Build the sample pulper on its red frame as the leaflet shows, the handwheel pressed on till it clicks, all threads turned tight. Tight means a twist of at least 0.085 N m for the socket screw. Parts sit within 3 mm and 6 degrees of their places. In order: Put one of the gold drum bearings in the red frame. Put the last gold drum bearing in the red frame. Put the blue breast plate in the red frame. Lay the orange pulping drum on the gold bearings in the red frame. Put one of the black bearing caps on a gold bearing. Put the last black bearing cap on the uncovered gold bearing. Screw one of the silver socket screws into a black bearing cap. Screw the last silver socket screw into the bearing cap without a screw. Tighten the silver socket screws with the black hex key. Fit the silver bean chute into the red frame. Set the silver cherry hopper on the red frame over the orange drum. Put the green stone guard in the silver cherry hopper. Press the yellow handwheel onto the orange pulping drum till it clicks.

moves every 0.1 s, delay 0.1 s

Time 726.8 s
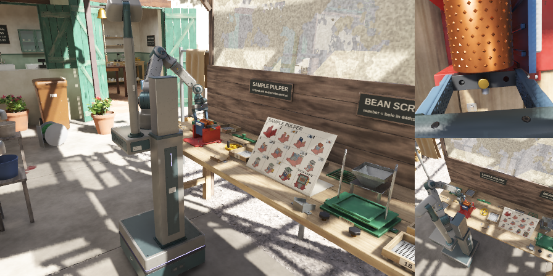C518 R493633749512598483418500442080e420518757

R500502500501500500505
R500501500
R500495500
R500487499
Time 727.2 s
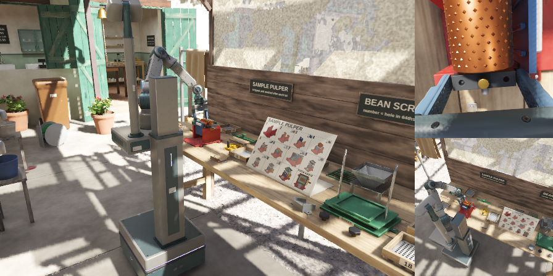C518 R493634750512598483418500442085e420517756

R499478500500499500500
R499474501499496501500
R499474505499489502500
R498478508499482504500
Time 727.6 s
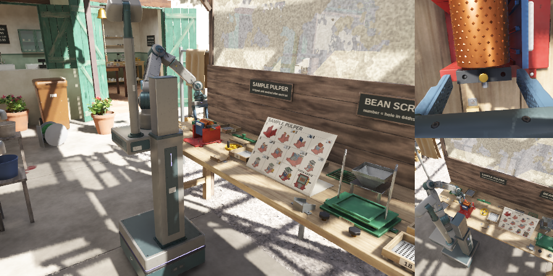C518 R492626750512598483420500441085e417514753

R496484512499473506500
R495489514498467507500
R495493516498463507500
R494496516499462506460
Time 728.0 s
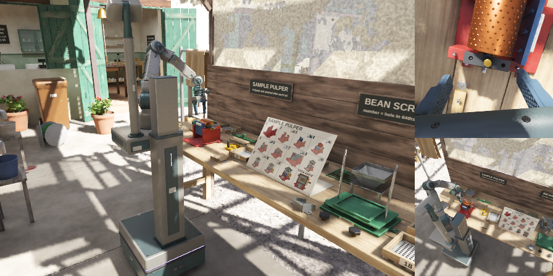C518 R491619754510598485446493416085e417508746

R494500516499462506460
R494502516499462506460
R495504517499462506477
R494506516500462506500
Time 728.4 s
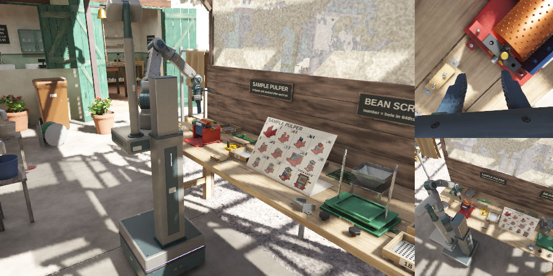C518 R489618761509599489498489401037e421504741

R494507516500462506500
R494509516500461505500
R495513516500461504500
R495517516501462504500
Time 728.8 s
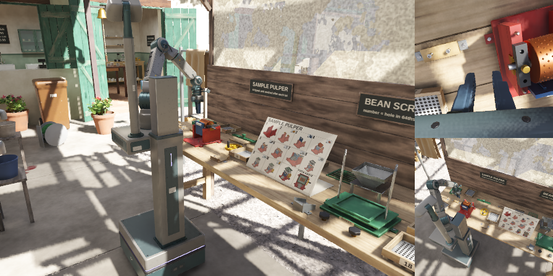C518 R486621768506600492552490415022e427504739

R494520516501462504500
R494522516501461504500
R494524516501461503500
R494525516502462503500
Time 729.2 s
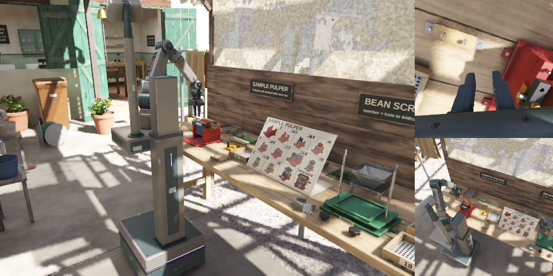C518 R484629774503600495589495455022e434506741

R495524516502463503500
R495523515502465502500
R496519512502471501500
R496513508502479501500
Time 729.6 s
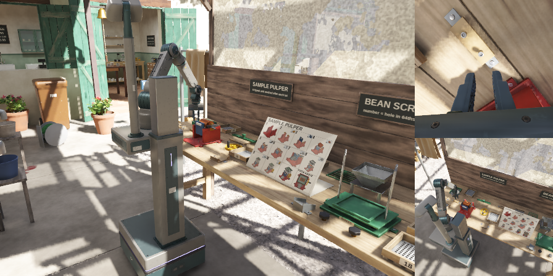C518 R482639781501600498600499507022e442511744

R498506504501489501500
R500502501500496500500
hold
hold
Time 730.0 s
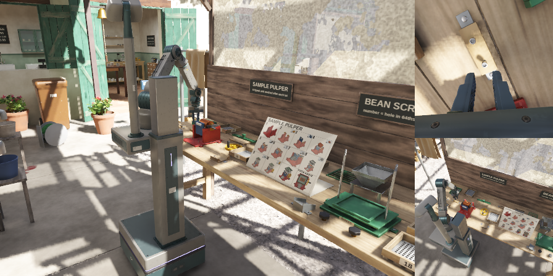C518 R481643783500600500596500527022e445513745

hold
hold
R500506500
R500512500
R501517500
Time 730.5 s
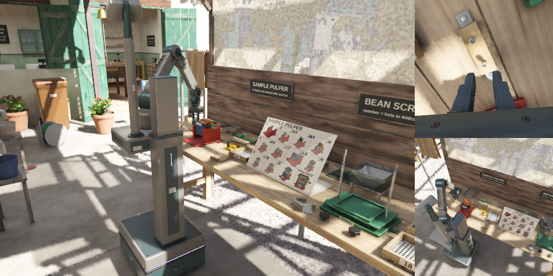C518 R481644783500600500596500527022e446514745

R501519500
R500520499
R500519499501501500500
R500515500
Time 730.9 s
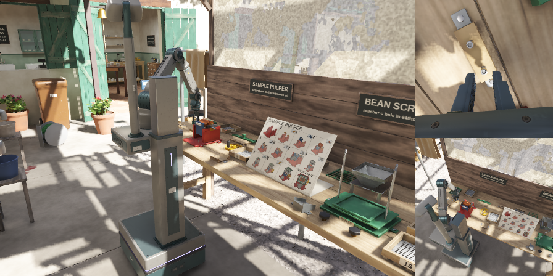C518 R481651783500600500596500527022e448518749

R500511500500500500500
R500506500
hold
hold
